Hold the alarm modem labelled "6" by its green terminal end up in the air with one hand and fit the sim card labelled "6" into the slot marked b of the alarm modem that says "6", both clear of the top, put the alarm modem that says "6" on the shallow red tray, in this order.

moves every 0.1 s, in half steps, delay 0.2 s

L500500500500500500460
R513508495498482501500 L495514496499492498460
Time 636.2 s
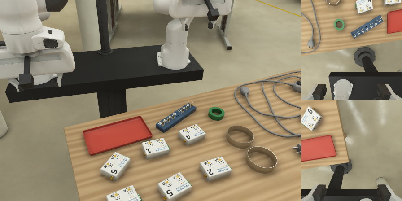C536 R430594389500600500403500477080e378508492 L544576453500600500403500477080e536502571

R535522489494454505500 L490534489499478498460
R549534486493438508500 L489548483500470496500
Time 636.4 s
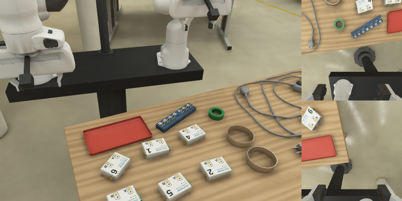C536 R430594389500600500403500476080e378508492 L544576453500600500403500476080e536502571

R551534485493434508500 L489552483500470496460
R549532486493434508500 L484550483498470496472
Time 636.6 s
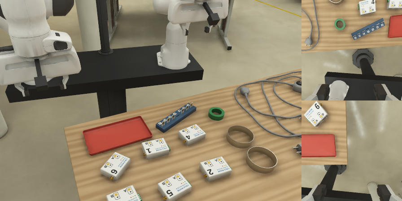C536 R435597387498600497411497455080e379509490 L543581452501600500406501466059e535502569

R551532485491434509500 L487550484497470495500
R551534485492434511500 L487550484497470495500
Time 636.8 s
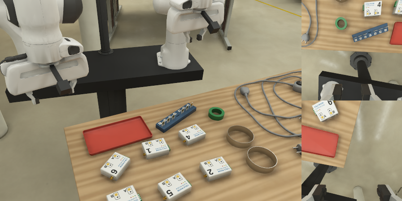C536 R440601386496600494425493434080e382511486 L541587450503600500411503455021e535502566

R551532485495436512500 L485550485496470497500
R551532485496436513500 L487550484496470497500
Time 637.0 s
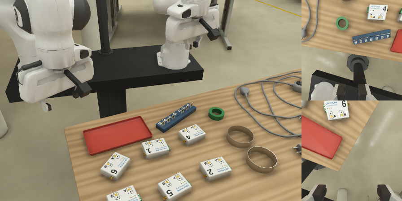C536 R446604384494599490445488417080e384514483 L540592448505600500417505445020e535502562

R551532485496436513500 L487550484495470496500
R550532483497436515500 L487550484495470496500
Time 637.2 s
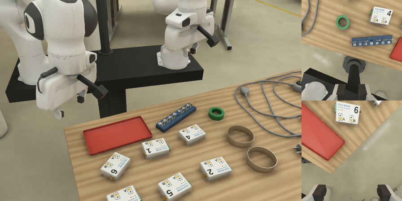C536 R451608382492599487469485406080e387516480 L538598446506600500424505435020e535502558

R551534485498436517500 L485550485495470496500
R552534487498438517500 L487550484495470496500
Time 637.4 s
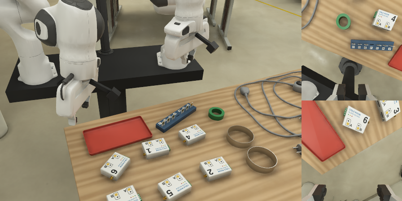C536 R457611380490598483494482402080e390520477 L537603444508600499433505426020e536502554

R549534486498438517500 L484548483495470496500
R550536483499438519500 L486550482495470496500
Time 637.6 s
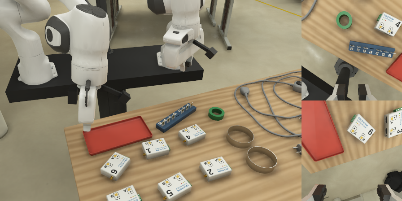C536 R463615379488597480521483404080e393523473 L535609443510599499443505418020e536503550

R551538485498438522500 L487550484495470496500
R551546485499438523500 L487550484495470498500
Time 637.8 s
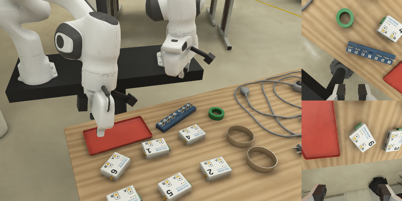C536 R468619377486596476545485412080e396528470 L534614441512599499453505412020e537503545

R549556486501440524500 L485550485494470497500
R539566489501452520500 L487550484494470497500
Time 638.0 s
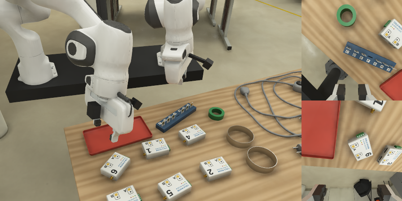C536 R474623375484595472566489426080e399533467 L532620439514599499464504407020e538505539

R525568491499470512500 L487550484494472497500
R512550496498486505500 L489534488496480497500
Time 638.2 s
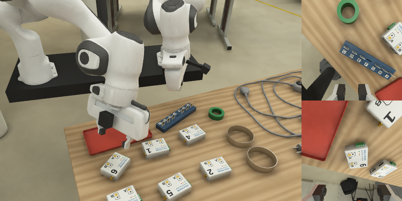C536 R479630374482594470582497442080e403539464 L531626437516599498476502403020e539507534

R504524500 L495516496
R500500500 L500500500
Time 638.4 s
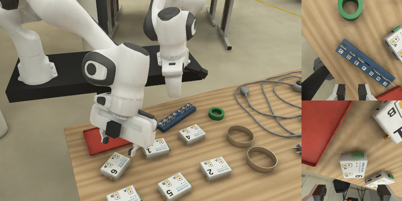C536 R481637373481593468587500450080e406545462 L529631435517599498486501401020e540509529

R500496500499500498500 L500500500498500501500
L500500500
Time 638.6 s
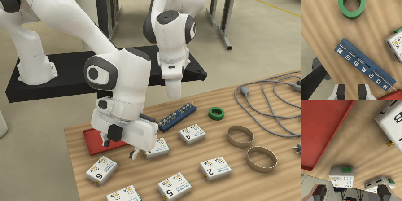C536 R482639373481593468587500451080e407547462 L529632435517598498488501401020e540510527

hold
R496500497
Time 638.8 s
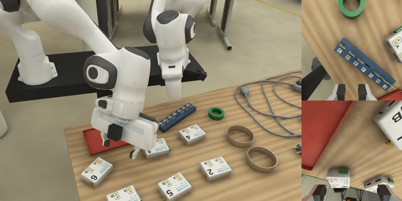C536 R482638373482593467587500451080e407546462 L529632435517599498488500401020e540510527

R479502491500504500500
R458506481500506500500
